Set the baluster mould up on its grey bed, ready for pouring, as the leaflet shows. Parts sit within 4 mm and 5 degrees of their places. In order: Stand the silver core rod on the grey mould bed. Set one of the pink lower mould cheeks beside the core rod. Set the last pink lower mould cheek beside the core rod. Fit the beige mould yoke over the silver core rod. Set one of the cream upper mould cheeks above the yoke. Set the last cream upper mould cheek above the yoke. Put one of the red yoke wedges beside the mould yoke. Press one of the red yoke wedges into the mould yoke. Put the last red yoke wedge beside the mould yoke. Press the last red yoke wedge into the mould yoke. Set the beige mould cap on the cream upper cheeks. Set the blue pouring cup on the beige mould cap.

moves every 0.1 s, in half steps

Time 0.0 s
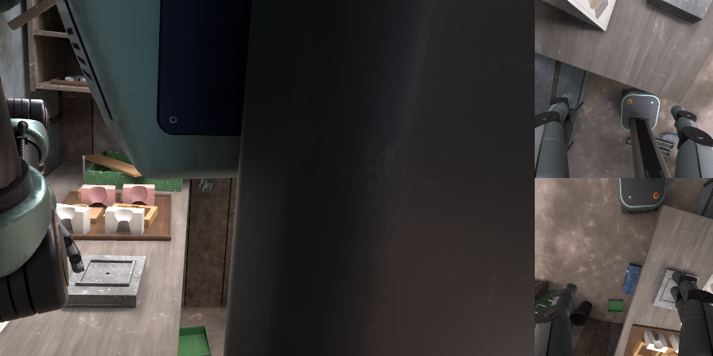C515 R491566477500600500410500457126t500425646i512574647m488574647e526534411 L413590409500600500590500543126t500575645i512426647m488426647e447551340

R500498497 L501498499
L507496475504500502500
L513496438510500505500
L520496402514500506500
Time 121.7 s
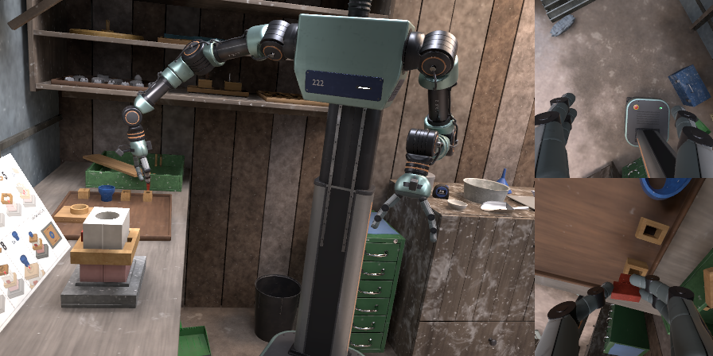C515 R398620648521597508447505584027t500478645i512516644m488528647e440506656 L600600522488595472408500539126t500575645i512426647m488426647e645552607

R524500426499462499500t500508498m500486497
R524500426499460499500
R524498426500460500500t500507498i500501500m500488497
R525498427500462500500i500501500m500489497
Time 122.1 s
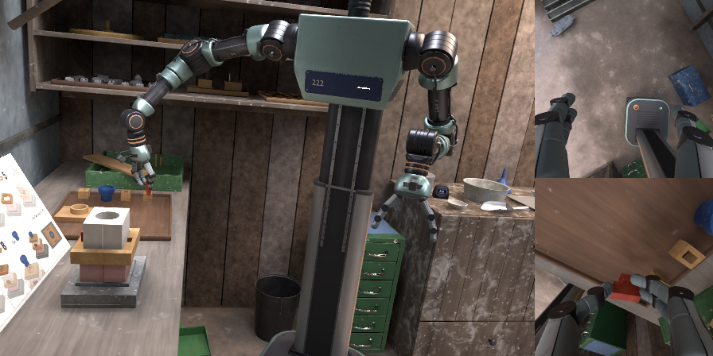C515 R403620633519597513425505566028t500477645i512517645m488528647e439506654 L600600522488595473408500539126t500575645i512426647m488426647e645552607

R525498424500460500500t500506498i500502500
R525496427500460500500
R524494426499460501500m500488497
R525494427499460501500t500507498i500499500m500487497
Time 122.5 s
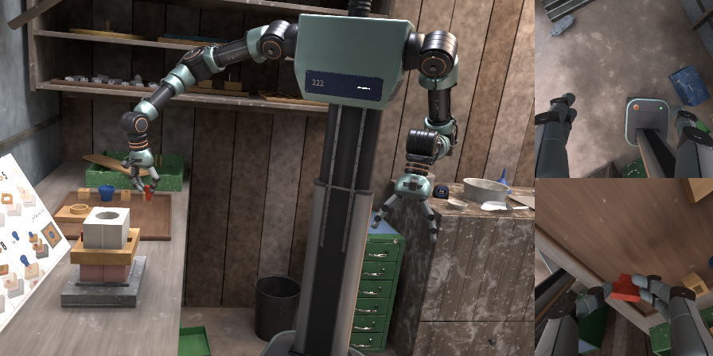C515 R407620618514597518410505543030t500477645i512519645m488528647e441512654 L600600522488595473408500539126t500575645i512426647m488426647e645552607

R525494427500462500500t500509498
R524492426500460500500i500498500m500486497
R524490426500460500500
R527488426500460500500m500488497
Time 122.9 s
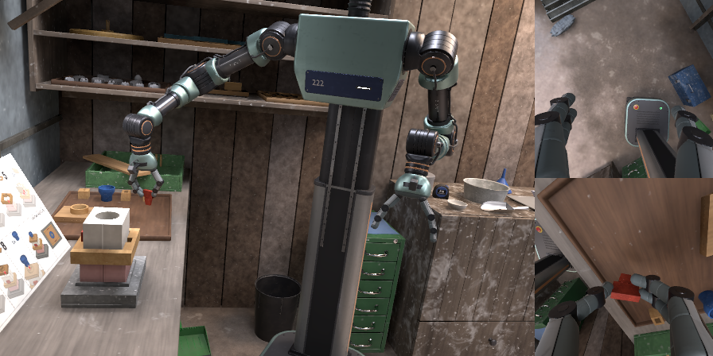C515 R411618603509597521401505516028t500477645i512517645m488528647e445524651 L600600522488595473408500539126t500575645i512426647m488426647e645552607

R525488427500460500500t500507498i500501500m500489497
R524488429500460500500t500505499i500502501m500490498
R525486427500460500500t500504499i500503501m500491498
R524484429500460500500
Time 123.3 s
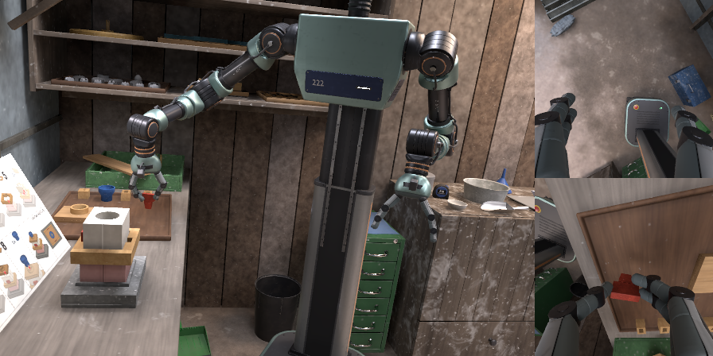C515 R416616588503597523401506488030t500476646i512519646m488528647e450537643 L600600522488595473408500539126t500575645i512426647m488426647e645552607

R524484429500462500500t500504499i500502500m500492498
R524484429500462500500t500503499i500502500
R524482429500460500500t500504499
R522480430500460500500t500505499i500501500m500490498
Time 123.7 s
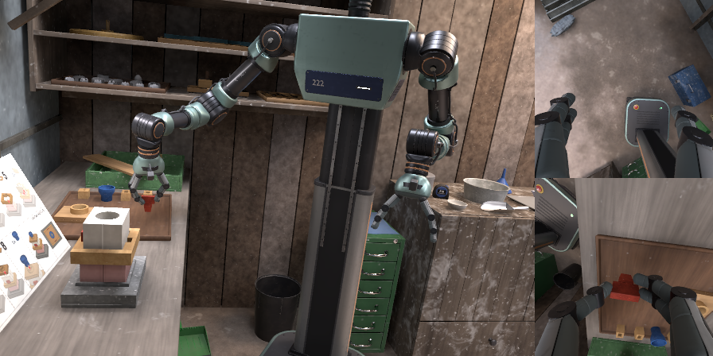C515 R420613573496597523408506461031t500476646i512521646m488528647e456547633 L600600522488595473408500539126t500575645i512426647m488426647e645552607

R524480431500460500500t500507498i500498500m500489498
R524480431499460501500t500508497i500497499m500488497
R522478430499460501500
R522478430500460500500t500508498m500490498
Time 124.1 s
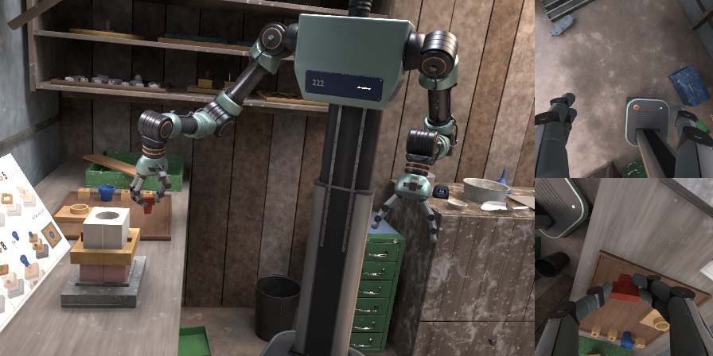C515 R424609559490597520423505437030t500476645i512518645m488527647e463554620 L600600522488595473408500539126t500575645i512426647m488426647e645552607

R521478431500460500500m500489497
R521476431500460500500
R521474431500460500500
R521474431500460500500
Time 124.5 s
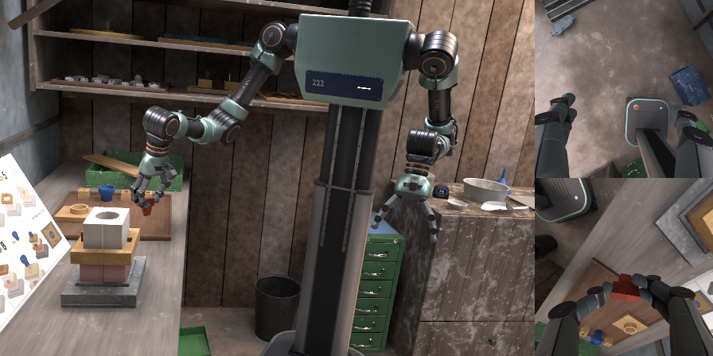C515 R428604544485597517444506418029t500476646i512518645m488527647e469558607 L600600522488595473408500539126t500575645i512426647m488426647e645552607

R519476433499460501500t500506499i500501501m500490498
R519474433499460501500
R519474433500460500500m500491498
R516472433500460500500t500505498i500501500
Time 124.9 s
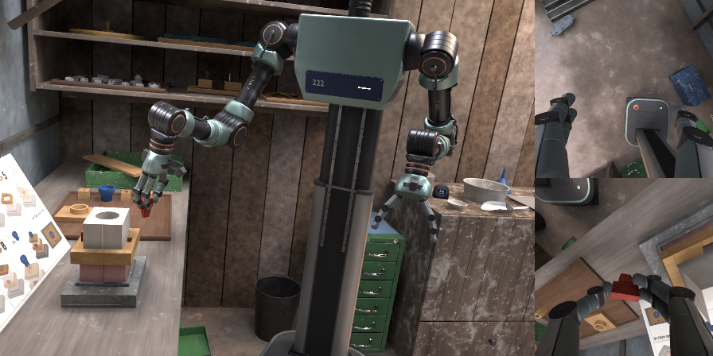C515 R432599530481598512469506405030t500476646i512519646m488527647e475558595 L600600522488595473408500539126t500575645i512426647m488426647e645552607

R515472431500460500500t500504498i500502500m500492498
R515474431499460501500t500503499m500493498
R515474431499460501500t500504499m500492498
R514474433500460500500t500507498i500498499m500490497
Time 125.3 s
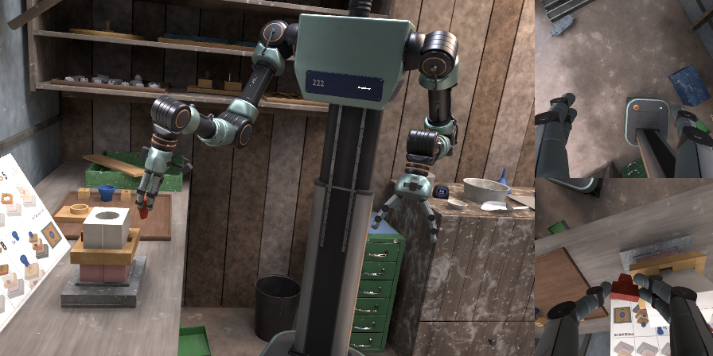C515 R434594516478597506497505400032t500475646i512521646m488527647e480556584 L600600522488595473408500539126t500575645i512426647m488426647e645552607

R509478431500462500500t500511497i500496499m500488497
R505482429500460500500
R498498433499460501500t500511497m500488497
R488514443497462500500t500509497m500489497
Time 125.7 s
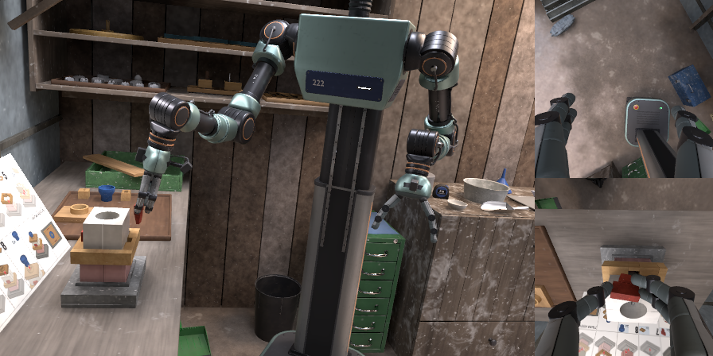C515 R435593501477597500525506403029t500477646i512517645m488527647e481550573 L600601521488595473408500539126t500575645i512426647m488426647e645552607

R481532463499472499500t500507498i500501500
R475540482500482500500m500490498
R483532497t500505499
R493512501499496501500i500501501m500490498
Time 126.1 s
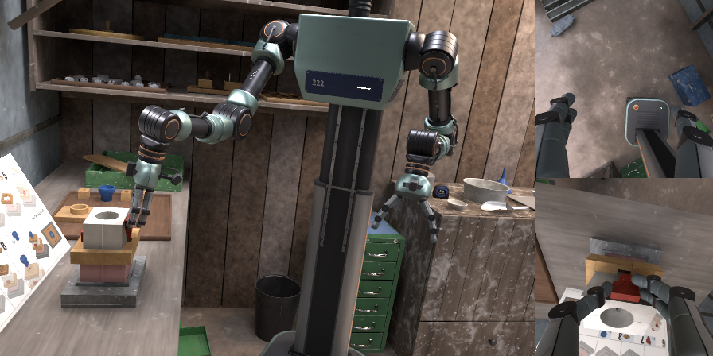C515 R431600497478598497536506407030t500476646i512518645m488528647e479547570 L600600522488595473408500539126t500575645i512426647m488426647e645552607

R500500503
hold
Ri500501500m500491498
Rt500505499
Rt500504499i500502500m500492498
hold
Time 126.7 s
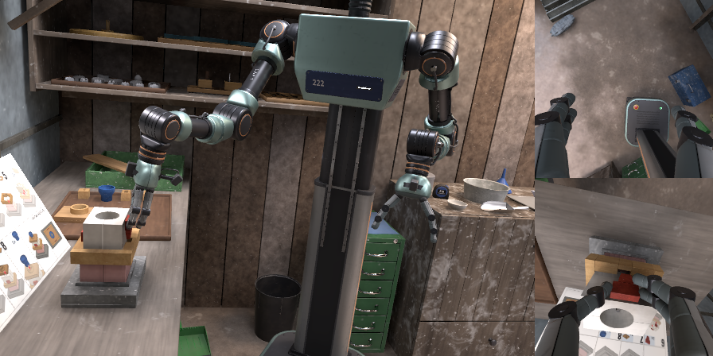C515 R431600497478597497536505407031t500476646i512520646m488527647e479547570 L600600522488595473408500539126t500575645i512426647m488426647e645552607

R500498503
Rt500505498m500491498
Rt500506498i500499500m500490498
Rt500507498i500498500
Rt500509497i500497499m500488497
R503500506t500509498
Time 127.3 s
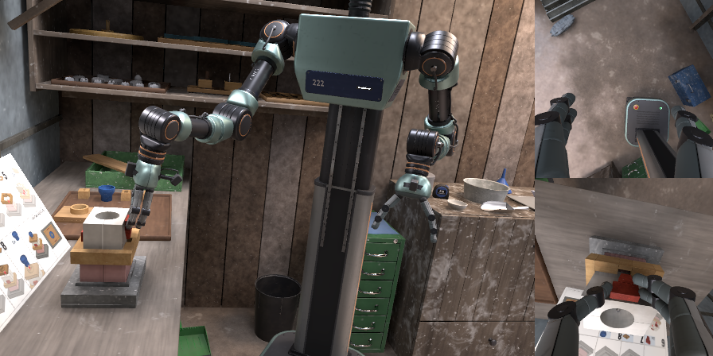C515 R431600497478597497536505407030t500476646i512519646m488527647e479547570 L600600522488595473408500539126t500575645i512426647m488426647e645552607

R503502509t500508498
R503506509t500507498m500490497
R501506504
R501508501i500501501m500490498
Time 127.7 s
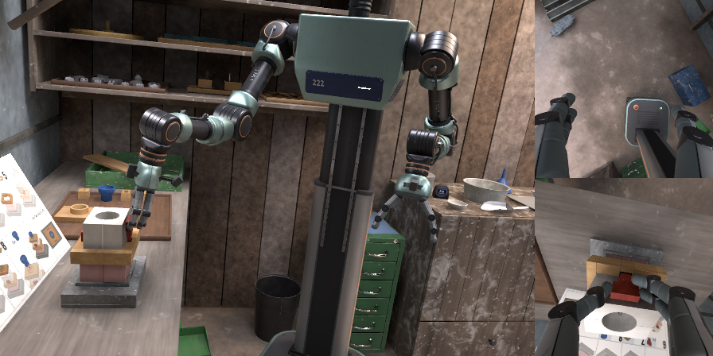C515 R431601498478597497536505407029t500476646i512518645m488527647e479548571 L600600522488595473408500539126t500575645i512426647m488426647e645552607

R501508501t500506499
R501508501t500506498
R501508501
R501508501m500491498
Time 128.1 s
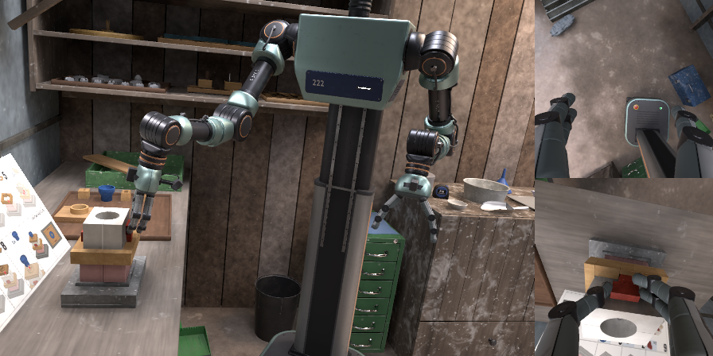C515 R431603498478597497536505407030t500476646i512519646m488528647e479548571 L600600522488595473408500539126t500575645i512426647m488426647e645552607

R501508501t500505499i500501500
R501508501
R500508503m500490498
R500508503
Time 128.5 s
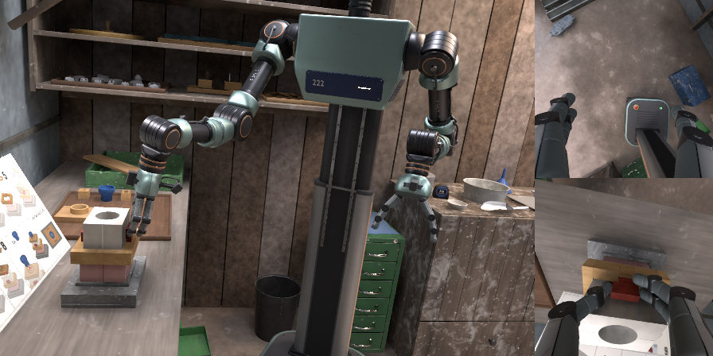C515 R431605498478597497536505407031t500476646i512520646m488527647e479548571 L600600522488595473408500539126t500575645i512426647m488426647e645552607

R500506503
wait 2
Rt500505499m500493499
Rt500502500m500497500
R503500503t500499500m500501500
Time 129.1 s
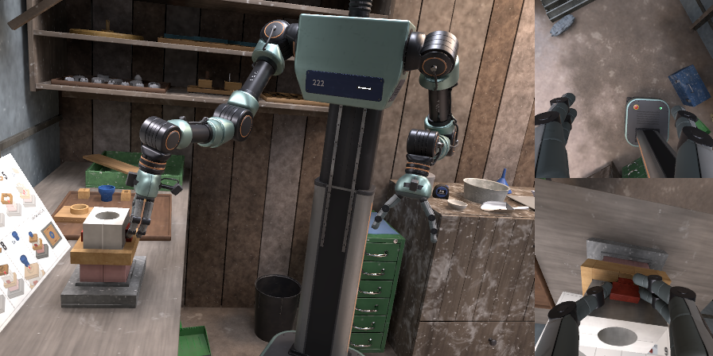C515 R431606498477597497536505407032t500475646i512520646m488528647e479548571 L600601522488595473408500539126t500575645i512426647m488426647e645552607

Rt500498500i500502500m500502500
R501498504t500497500i500504500m500503500
R501492504t500496500i500505500m500504500
R503474503t500493500i500509501m500506500
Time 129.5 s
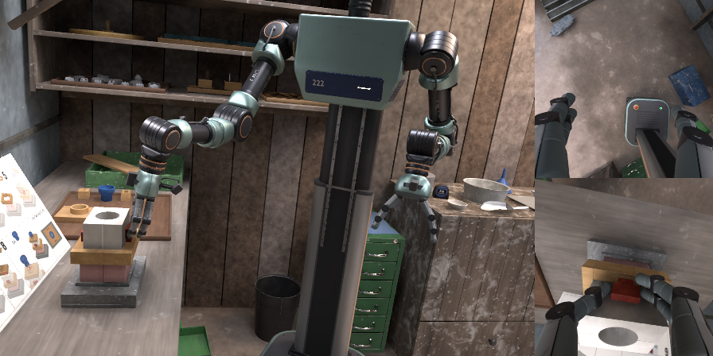C515 R431605498478597497536505407039t500472646i512524646m488531647e479549571 L600601521488595473408500539126t500575645i512426647m488426647e645552607

R504458504499502499500i500508501
R501458510499510493500m500501499
R499474520500516486500m500498499
R495488527502522482500i500502500
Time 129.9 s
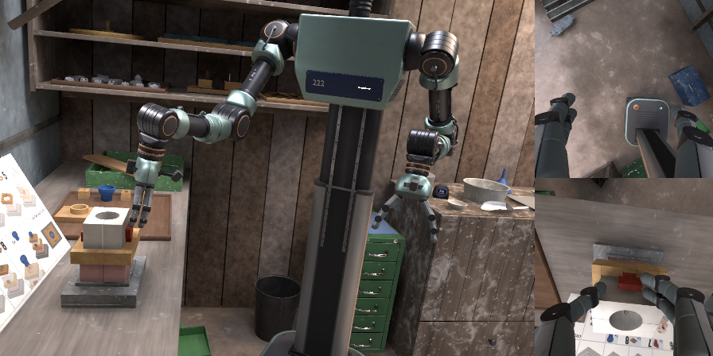C515 R431599501484599498529503404048t500467646i512531647m488533646e478548572 L600600522488595473408500539126t500575645i512426647m488426647e645552607

R495500530502526479500
R495504527499524482500
R498504521499518484500
R500502514499510490500
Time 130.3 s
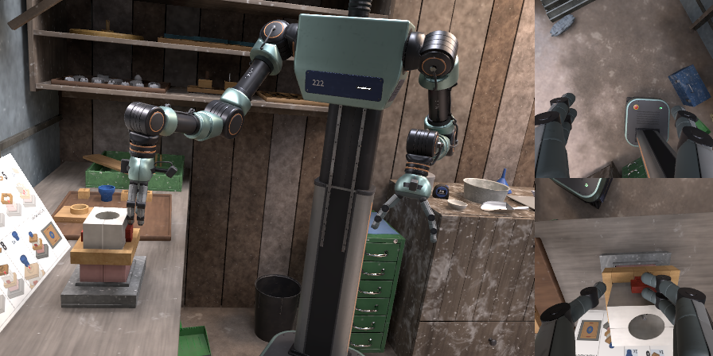C515 R431600505496600500515501401048t500467646i512532647m488532646e472547575 L600600522488595473408500539126t500575645i512426647m488426647e645552607

R501500507
hold
hold
hold
R500500500499498501500
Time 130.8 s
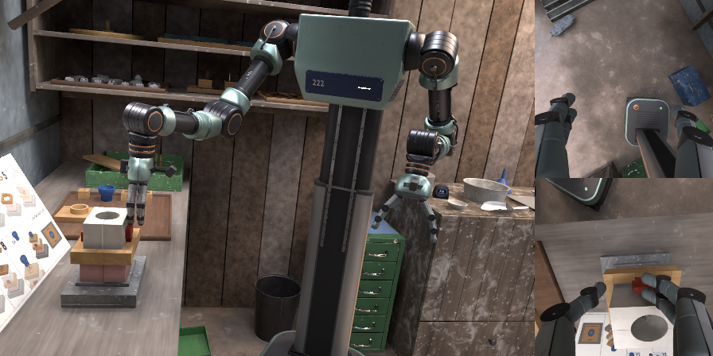C515 R431600506497600500514500401048t500467646i512532647m488532646e472547575 L600600522488595473408500539126t500575645i512426647m488426647e645552607

R501502499
R503506500
R501508501
R500510503
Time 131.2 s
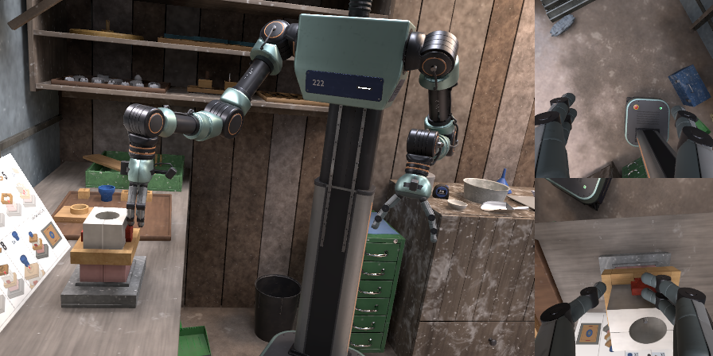C515 R431601505496600499515499401048t500467646i512532647m488531646e472547575 L600600522488595473408500539126t500575645i512426647m488426647e645552607

R500514503501500501500
R501518504501500501500
R500520506m500501502
R497524506m500502503
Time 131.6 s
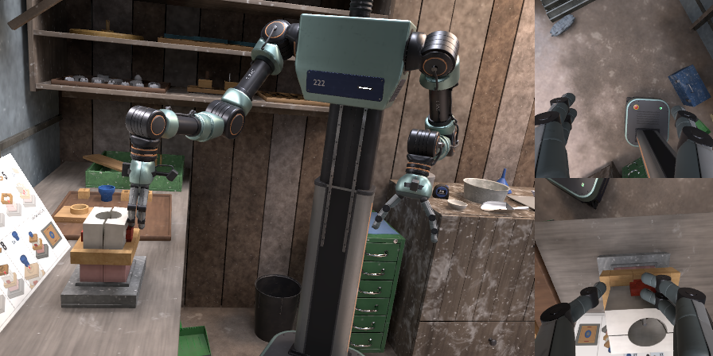C515 R431602505495600498515498401047t500467646i512532647m488530645e472547575 L600601522488595473408500539126t500575645i512426647m488426647e645552607

R497524506m500503503
R497526506m500504503
R498526507m500506503
R497526506m500507503
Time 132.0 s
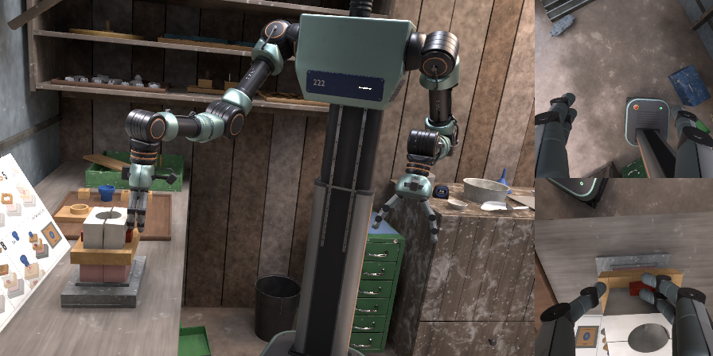C515 R431604505495600497515498401047t500467646i512532647m488529645e473548575 L600600522488595473408500539126t500575645i512426647m488426647e645552607

R498528507m500507503
R497532508m500507503
R497536508m500508504
R497540508m500509504
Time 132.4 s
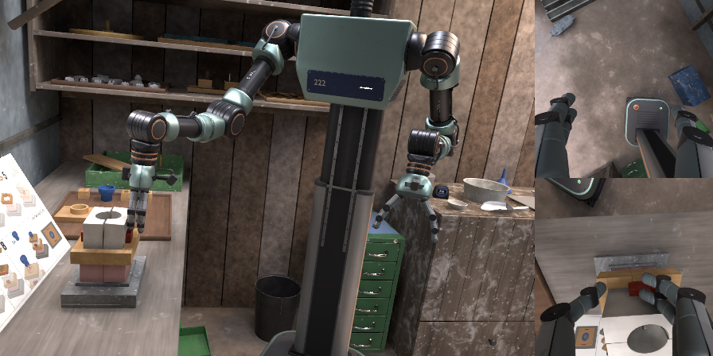C515 R431604504494600495515496401046t500467646i512532647m488528645e473548575 L601600522488595472408500539126t500575645i512426647m488426647e645552607

R498544510m500510505
R497548511m500512505
R497552511m500513506
R492506497501500499500m500515506
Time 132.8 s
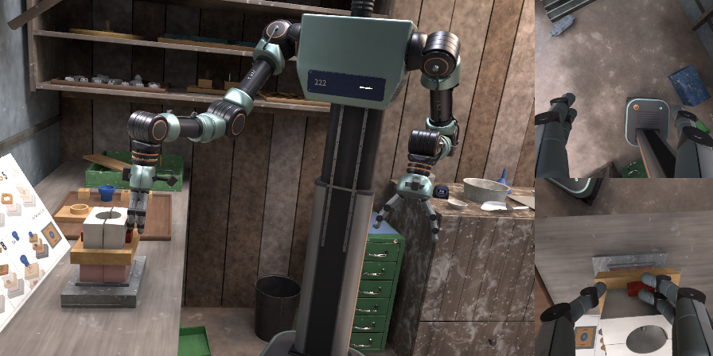C515 R431605504493600494516495401045t500467646i512532647m488527644e473548576 L601600522488595472408500539126t500575645i512426647m488426647e645552607

Rm500516506
Rm500516505
Rm500512502
Rm500510502
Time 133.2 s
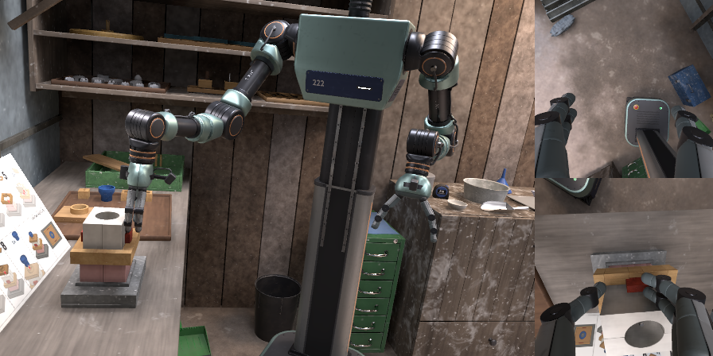C515 R430604503494600493516494401050t500467646i512532647m488535649e472548576 L600600522488595473408500539126t500575645i512426647m488426647e645552607

Rm500509501 L500500500
R501508501m500507501
R501476499501500499500m500506500
R500442497499500501500t500497500i500504500m500509500
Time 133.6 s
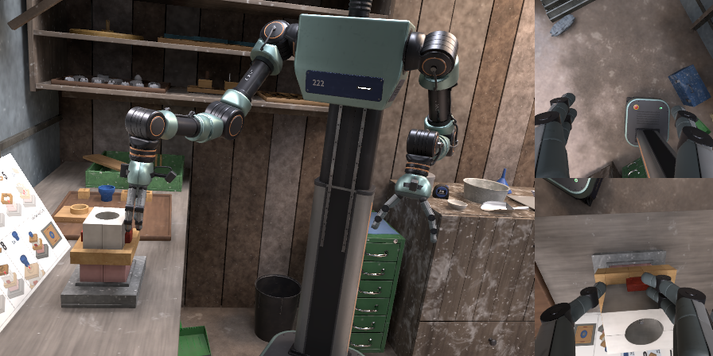C515 R430601503494600493516494401052t500467646i512532647m488540649e472548576 L600601521488595473408500539126t500575645i512426647m488426647e645552607

R494420503498500504500t500491500i500509500m500506498
R491424517500500506500m500503498
R475448543501502510500m500500498
R455476566501502513500m500497499
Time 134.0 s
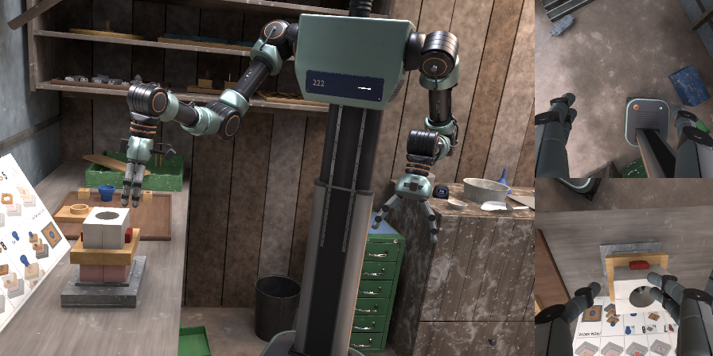C515 R426588508488599493515494401066t500459646i512540647m488544647e470548579 L600601522488595473408500539126t500575645i512426647m488426647e645552607

R441498583501502516500
R435510591501502516500
R433518593501502516500
R433522593501502516500
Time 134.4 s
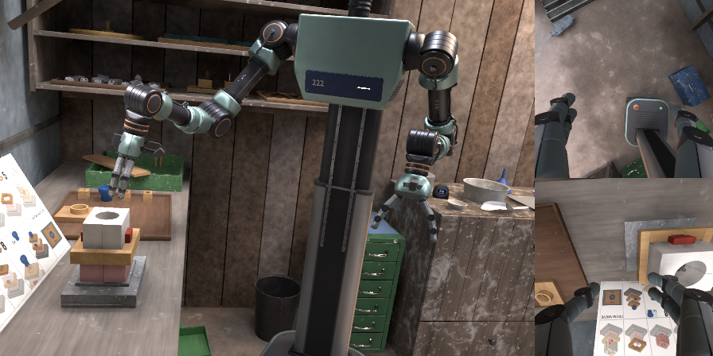C515 R412591526478597493514496401066t500458646i512540647m488542647e463551596 L599600522488595473408500539126t500575645i512426647m488426647e645552607

R436526590501502516500
R436528590501502513500
R436528590500502511500
R435532591501502510500
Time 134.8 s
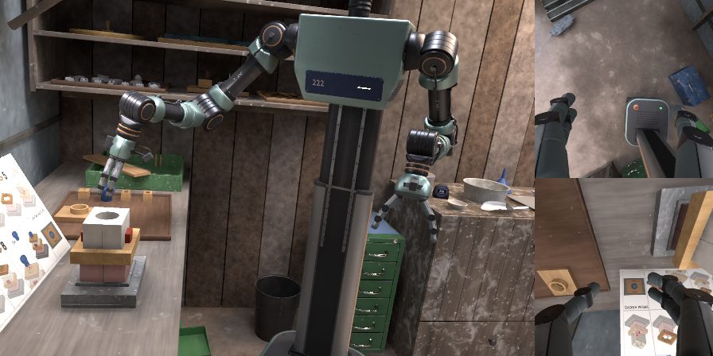C515 R399597544469595494513498401066t500458646i512540647m488542647e455548615 L600601522488595473408500539126t500575645i512426647m488426647e645552607

R436534590501502510500
R438534588500502508500
R438534588500502508500
R436534590501502507500
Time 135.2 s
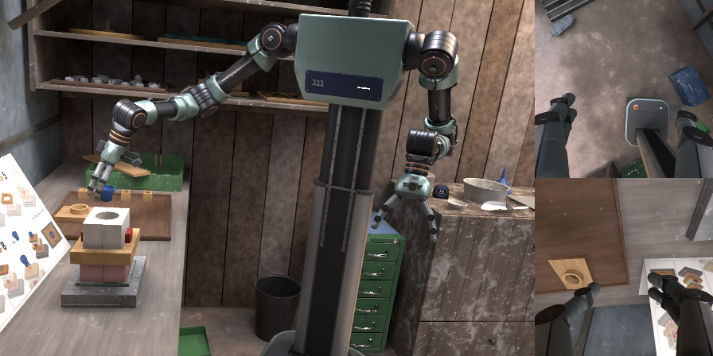C515 R385604562463593495512499401066t500458646i512540647m488542647e449541630 L599600522488595473408500539126t500575645i512426647m488426647e645552607

R436536587500500506500
R439536584500500506500
R439538587
R438540586501500504500
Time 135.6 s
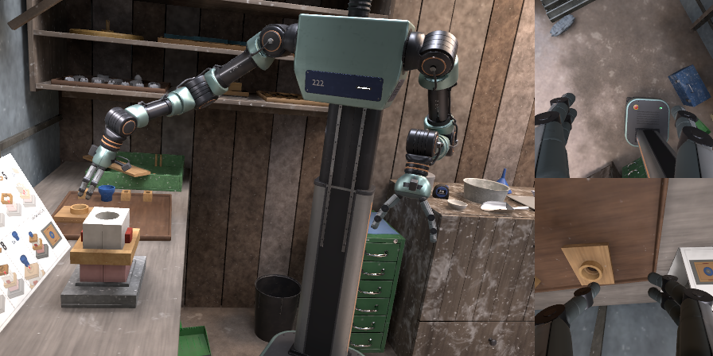C515 R372612579461592495512500401066t500458646i512540647m488542647e446535638 L599600522488595473408500539126t500575645i512426647m488426647e645552607

R439542584
R444544577500500503500
R455542564
R469538546
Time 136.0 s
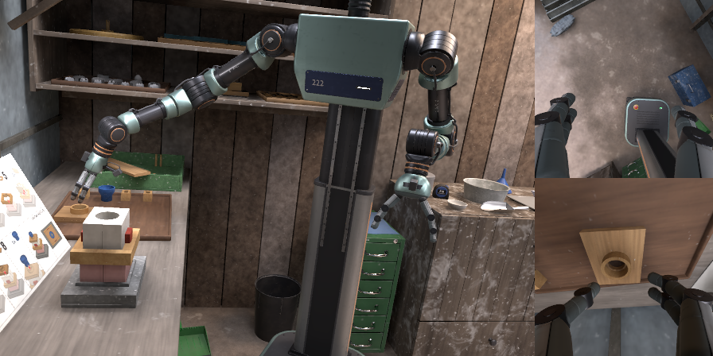C515 R360622594460591495512500401066t500458646i512540647m488542647e446535636 L599600522488595473408500539126t500575645i512426647m488426647e645552607

R485522525
hold
hold
hold
